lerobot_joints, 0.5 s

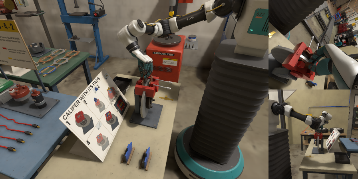R joints 17 64 93 104 -98 -99, 404 -431 1042, 28 8 -96, -26 97 0, 0, tips 15 40 125, 23 55 125, 7 55 126, -9 40 59, -21 40 53. Torso joints 432. Base. Camera 1016 -62 1490, -65 -46 -60, -56 83 -4
{"j1.pos": 16.7, "j2.pos": 63.6, "j3.pos": 92.9, "j4.pos": 104.3, "j5.pos": -98.0, "j6.pos": -98.9, "grip.pos": 0, "thumb_x.pos": 15.1, "thumb_y.pos": 39.7, "thumb_z.pos": 124.6, "index_x.pos": 23.2, "index_y.pos": 55.0, "index_z.pos": 125.0, "middle_x.pos": 7.0, "middle_y.pos": 54.8, "middle_z.pos": 125.6, "ring_x.pos": -9.4, "ring_y.pos": 40.0, "ring_z.pos": 58.7, "little_x.pos": -21.1, "little_y.pos": 39.6, "little_z.pos": 53.5, "t1.pos": 432.5, "forward.pos": 0.0, "left.pos": 0.0, "turn_left.pos": 0.0}

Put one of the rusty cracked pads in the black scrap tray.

{"j1.pos": 20.6, "j2.pos": 67.5, "j3.pos": 95.2, "j4.pos": 109.2, "j5.pos": -100.0, "j6.pos": -94.2, "grip.pos": 0, "thumb_x.pos": 16.2, "thumb_y.pos": 54.8, "thumb_z.pos": 119.4, "index_x.pos": 21.8, "index_y.pos": 48.1, "index_z.pos": 122.4, "middle_x.pos": 6.0, "middle_y.pos": 46.9, "middle_z.pos": 121.7, "ring_x.pos": -10.4, "ring_y.pos": 41.7, "ring_z.pos": 56.8, "little_x.pos": -21.0, "little_y.pos": 40.4, "little_z.pos": 52.2, "t1.pos": 432.5, "forward.pos": 0.0, "left.pos": 0.0, "turn_left.pos": 0.0}
